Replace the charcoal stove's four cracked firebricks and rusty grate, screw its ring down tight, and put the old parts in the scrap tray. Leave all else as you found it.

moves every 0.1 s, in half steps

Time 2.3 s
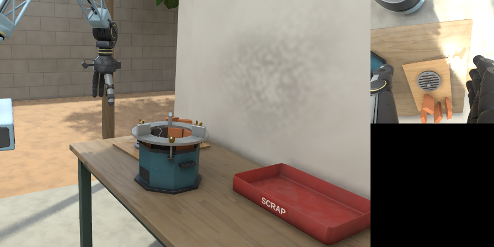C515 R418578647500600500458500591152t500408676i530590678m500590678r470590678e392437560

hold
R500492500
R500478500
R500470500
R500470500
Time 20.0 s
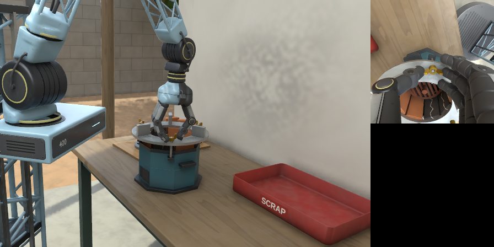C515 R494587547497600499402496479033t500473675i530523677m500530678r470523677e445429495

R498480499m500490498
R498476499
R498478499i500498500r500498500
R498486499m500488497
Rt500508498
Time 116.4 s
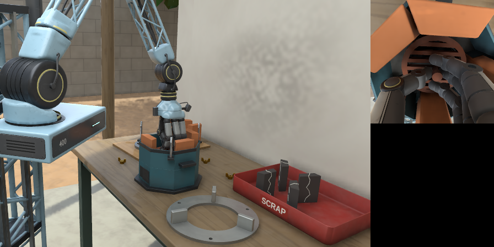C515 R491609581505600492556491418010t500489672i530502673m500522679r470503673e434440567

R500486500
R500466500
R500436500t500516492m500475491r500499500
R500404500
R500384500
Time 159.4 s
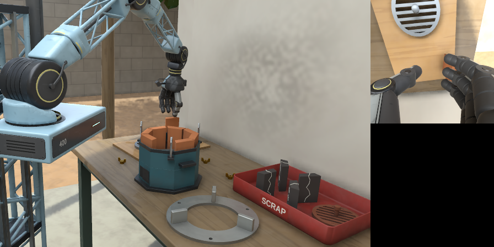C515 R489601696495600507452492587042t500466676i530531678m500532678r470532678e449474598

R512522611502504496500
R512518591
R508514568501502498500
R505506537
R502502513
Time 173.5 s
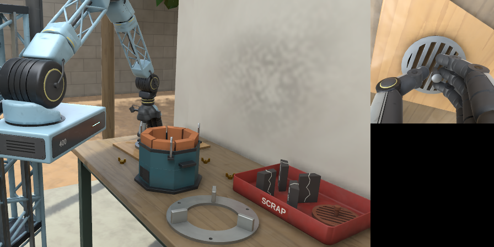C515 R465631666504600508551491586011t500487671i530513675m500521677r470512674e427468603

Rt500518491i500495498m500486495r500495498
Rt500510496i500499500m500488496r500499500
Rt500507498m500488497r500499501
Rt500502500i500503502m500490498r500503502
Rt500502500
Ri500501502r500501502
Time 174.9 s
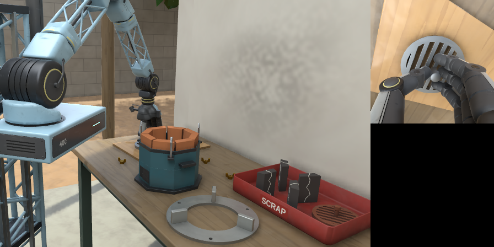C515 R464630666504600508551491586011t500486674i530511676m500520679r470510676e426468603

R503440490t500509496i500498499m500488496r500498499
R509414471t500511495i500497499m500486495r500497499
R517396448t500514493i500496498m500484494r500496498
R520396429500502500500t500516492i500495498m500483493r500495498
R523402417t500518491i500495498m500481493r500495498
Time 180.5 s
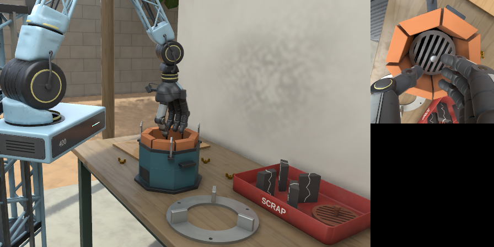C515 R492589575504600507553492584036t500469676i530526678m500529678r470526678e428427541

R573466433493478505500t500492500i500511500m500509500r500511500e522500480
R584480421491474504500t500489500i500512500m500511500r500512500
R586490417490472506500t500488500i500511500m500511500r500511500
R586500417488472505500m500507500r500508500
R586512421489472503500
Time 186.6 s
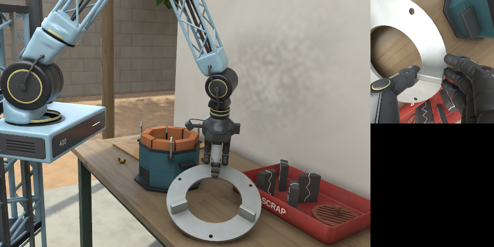C515 R530604529502597523511477597046t500464676i530532677m500533678r470531677e467439509

R499448493e464478508
R498470499e480490516
Re494498519
R499494497
hold
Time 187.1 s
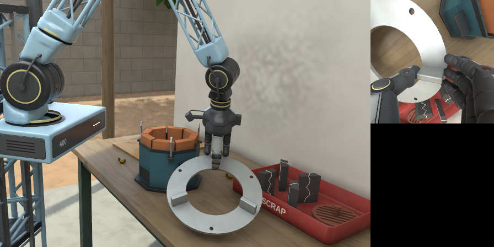C515 R530598528502597525511475596046t500464676i530532677m500533678r470531677e462437507

R499482502
R493460508
R486436522
R476422539493498501500
R469420554490496501500
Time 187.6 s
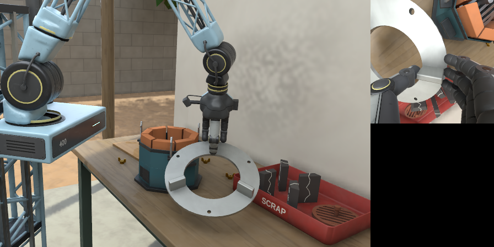C515 R527586534503597525510475596046t500464677i530532677m500533678r470531677e453431510

R464424562490494501500
R461430568
R459438571490496501500
R456446576490494501500
R454454580492494502500
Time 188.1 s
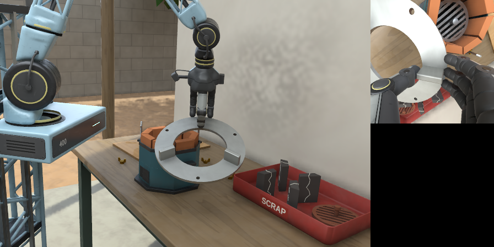C515 R516570553501597523505477597046t500464677i530532677m500533678r470532677e435425516

R453460582492494502500
R453464582490494501500
R454464584491494500500
R452464583493494501500
R452464583493494501500
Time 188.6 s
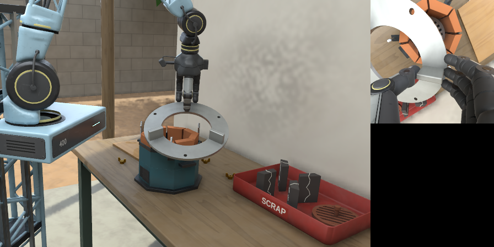C515 R504563575500598521501479598046t500464677i530532677m500533678r470531677e425422519

R452464583490494501500
R452464583491494500500
R452464583491494500500
R456468576493494501500
R465474561493496501500
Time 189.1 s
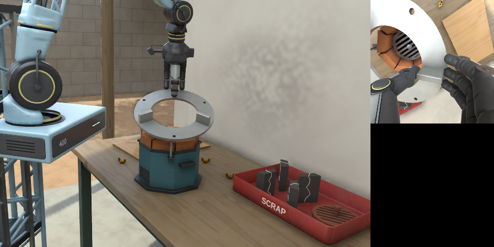C515 R492555597499598519496481598046t500464677i530532677m500533678r470532677e420421523

R477482538493498501500
R489488517493498501500
hold
hold
R499492497491500500500
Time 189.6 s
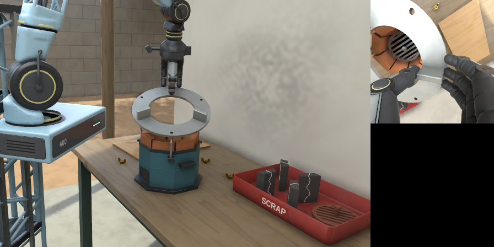C515 R490554600498598518495481598046t500464677i530532677m500533678r470532677e420421524

R499492497489500499500
R499492497489500499500
hold
R498494499491500500500
R498494499t500530489i500487497r500488498
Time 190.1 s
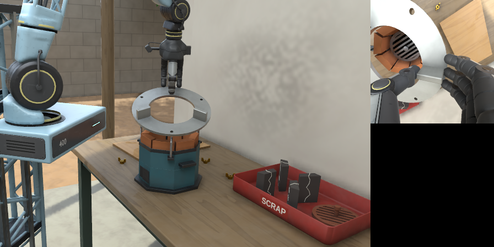C515 R490554600499599516495484599046t500464677i530532677m500533678r470532677e420421524

hold
R499492497491500500500
R499494497
R498508499488498501500
R496524498487498500500e514506521
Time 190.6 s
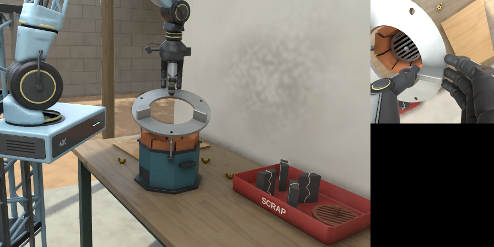C515 R490556600499599514494486599046t500464677i530532678m500533678r470532678e421422525

R497532501487500500500e516506525
R498530504488500498500e519508524
R501524507487500500500e521508525
R499520511487500500500e519510528
R498522512485500499500e520510531
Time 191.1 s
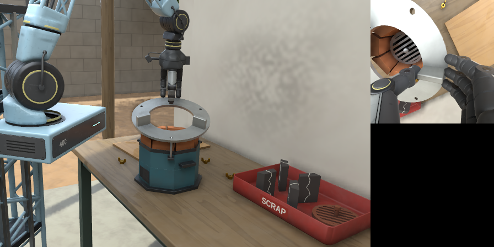C515 R490565602499600508495492600046t500465676i530533678m500534678r470532678e427424531

R499524515485500499500e520510534
R499532518480500498500e527516547
R501544519478500499500e532524558
R502550517475502500500e534528564
R502546513476502498500e527528563
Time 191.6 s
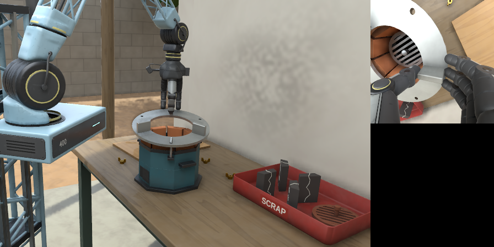C515 R491577606499600494496506600046t500465676i530533678m500534678r470532678e435430543

R500530509480500498500e515520547
R495514504485498499500e506512531
R493510501488496501500e501506519
R493510501490496501500e501504514
R493506501490496501500e501504514
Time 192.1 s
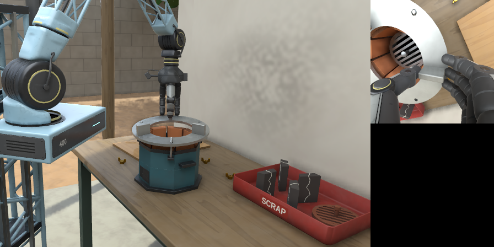C515 R489582607501599487494513599046t500467676i530523676m500536678r470534678e437433550

R495504502490496501500t500527490i500492498m500482495r500485496
R497508505486500501500e505510525
R502514505482502499500m500479495e507516538
R503518506482502499500e510520540
R502514505482502499500e508518536
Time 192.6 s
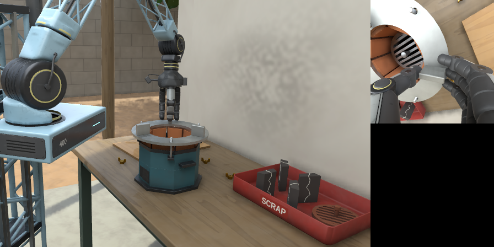C515 R489587608501598478494522597046t500467676i530519675m500537678r470534678e440436557

R502506501e504512522
R500500500491502500500e499502511
Re497500505
Re497500505
Re497500505
Re497502505
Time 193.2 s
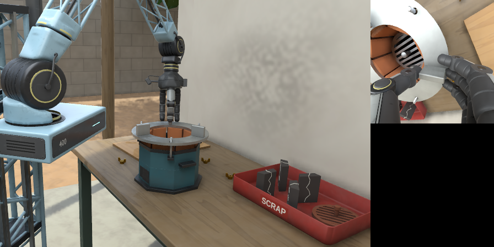C515 R490587608502597476494524597046t500467676i530519675m500537678r470534678e440438559

R500502500501502503500t500520493m500483496r500486497e497500505
Rt500508498m500494499r500495499e498500504
R500500500497500501500t500499500m500501500r500501500
Ri500501500
Rt500499500i500502500r500502500
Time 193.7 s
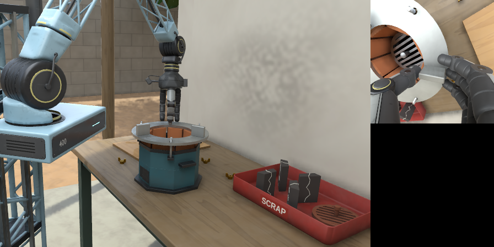C515 R490587608501597477494523597050t500465676i530519675m500538678r470534678e440438559

Rm500501500
Rt500498500i500503500m500502500r500504500
Rt500493499i500510501m500506500r500508500
Rt500488500i500519503m500510500r500513500
Ri500520503m500509500r500510500
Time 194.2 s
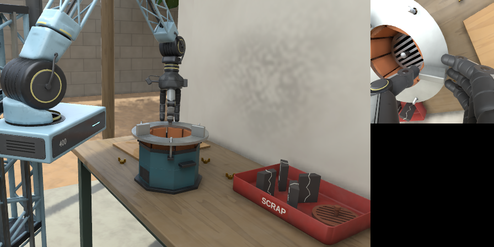C515 R490587608501597477494523597061t500460676i530529676m500544678r470542678e440438560

R498500499i500515502m500505500r500504500
Rt500497500i500513502m500501500r500499500
Ri500513502m500498500
Ri500507501m500497500r500498500
Ri500501500m500497500
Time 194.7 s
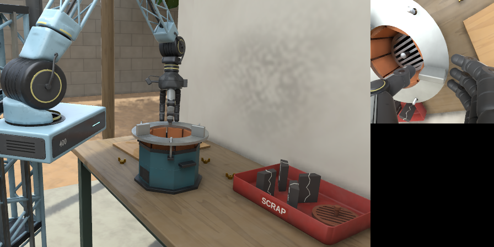C515 R489588608501597476494524597070t500453676i530547678m500546678r470545678e440438560

R501498498i500498500
hold
R500498500m500499500
R500494500
R500476500
R500454500
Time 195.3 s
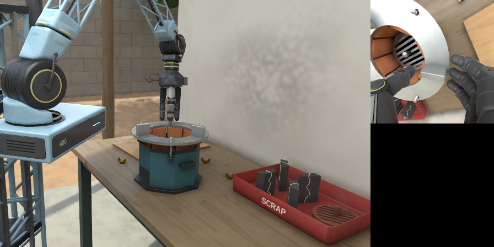C515 R490584608501597476494524597069t500453676i530545678m500545678r470545678e439437559

R500440500
R497438501500498500500t500501500i500498500m500499500r500499500
R484456505502490501500t500505500i500495500m500495500r500495500
R466478509506478501500t500508500i500495500m500492500r500492500
R440502513510460503500t500505500i500495500m500495500r500495500
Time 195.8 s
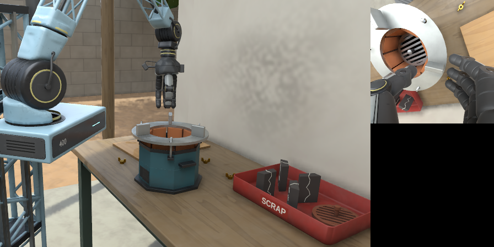C515 R485573609503598480483520596059t500458676i530541678m500540678r470540678e433432551

R417516519514444503500t500505500i500494500m500495500r500495500
R399528523515434506500t500501500i500499500m500499500r500499500
R389534520516430509500t500507498i500497499m500496499r500496499
R391546516515430510500t500502500m500499500r500499500
R398560513514436512500t500503500m500498500r500498500
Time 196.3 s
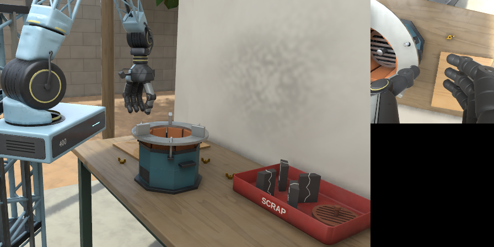C515 R458583615505600495430507571051t500462675i530536678m500536678r470536678e427428546

R416580509510448510500t500511498i500493499m500494499r500494499e520516531
R435600506508460511500t500501500i500498500m500498500r500498500e536530556
R452614504504470509500e547546573
R463618501503478506500i500502501e551556582
R473616499504484505500e544560587
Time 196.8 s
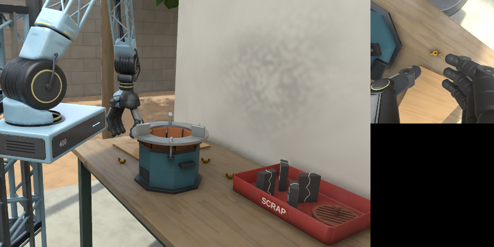C515 R443610616498600500411498546046t500464676i530534678m500534678r470534678e436437561

R478610499503488504500e534562589
R487590500502494501500
R494562499
R496530498503498499500
R499510497
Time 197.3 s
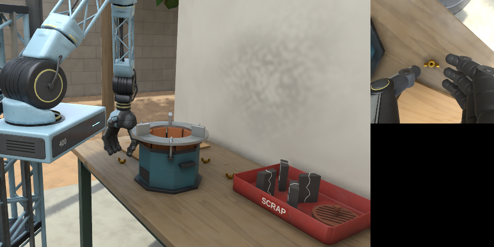C515 R441628616497600502409497541047t500464676i530535678m500534678r470534678e441449578

R500500500500500500500
hold
hold
R500520500500502500500
R501538498500504500500t500501500i500498500m500499500r500499500
